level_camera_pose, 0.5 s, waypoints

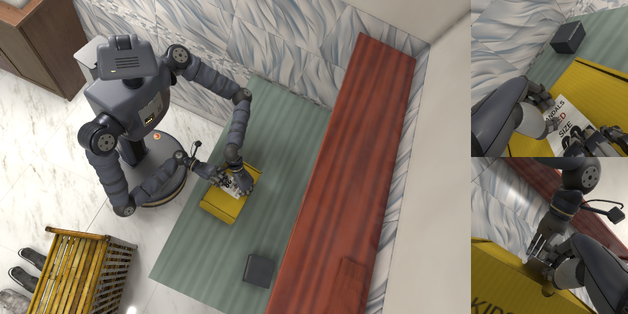R 182 1245 362, 77 47 -42, 41 -88 -22, 0, tips 15 43 123, 21 54 125, 4 54 125, -13 53 121, -28 51 109. L 249 1251 321, 4 100 -6, -64 7 76, 21, tips 15 -31 124, 21 -66 125, 4 -67 125, -13 -67 122, -27 -69 109. Base. Camera 2190, 17 92 35, 98 -18 0
R545811341577547458541412478000t500500500i500500500m500500500r500500500l500500500 L562813330504600494436507576021t500500500i500500500m500500500r500500500l500500500 B500500500

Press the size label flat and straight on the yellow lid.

R545809341577547458541412477015t500487501i500510501m500510500r500512501l500511500 L562814331503600497436505576031t500510502
